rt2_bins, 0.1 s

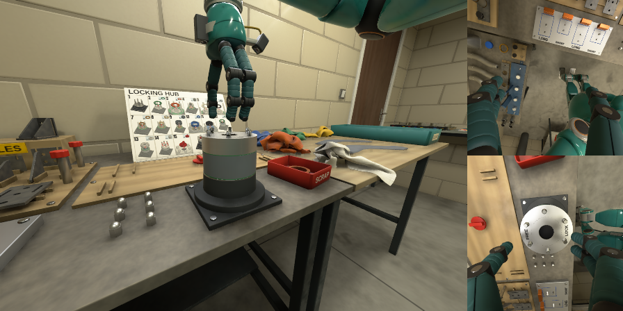R 409 -235 1023, 1 0 -100, -98 22 0, 93, tips 0 -61 146, 12 49 147, -12 49 147. L 339 403 1263, 0 0 -100, 0 -100 0, 126, tips 0 75 145, 12 -74 147, -12 -74 147. Base. Head -40 15. Camera 174 -60 1018, 74 -62 -26, -64 -77 0

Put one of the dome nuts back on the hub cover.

0 133 137 129 128 128 109 79 128 128 128 128 125 128 128 125 128 128 128 128 128 128 128 0 128 128 128 128 128 128 128 128 128 128 128 128 128 128
